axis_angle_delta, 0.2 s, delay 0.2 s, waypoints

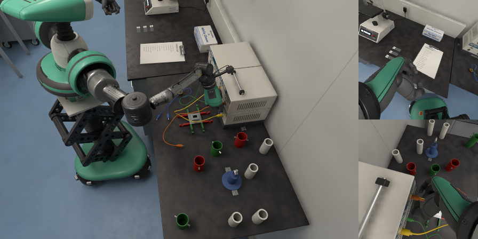R 493 -556 178, 58 9 -81, -48 -76 -43, 13, tips 17 27 106, 17 67 108, 6 43 74, -10 40 64, -22 39 58. L 389 269 272, -12 -67 -73, -94 -15 29, 13, tips 17 -27 106, 18 -67 108, 6 -43 74, -10 -41 66, -21 -39 59. Base. Camera -90 -985 1016, 35 46 -82, 79 -61 -1

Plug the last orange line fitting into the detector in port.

right position: -5.2 2.5 2.4; rotation: 0.70 0.52 -0.49 0.4; gripper: 1.3; thumb: 0.0 0.1 0.0; index: 0.0 0.0 0.0; middle: 0.0 0.0 0.1; ring: 0.0 0.0 0.2; little: 0.0 0.0 0.1
left position: 0.0 0.0 0.0; gripper: 1.3; thumb: -0.1 -0.2 0.0; index: 0.0 0.0 0.0; middle: 0.0 0.0 0.0; ring: 0.0 0.0 0.0; little: 0.1 -0.1 0.0
base: 0.0 -0.1 0.0
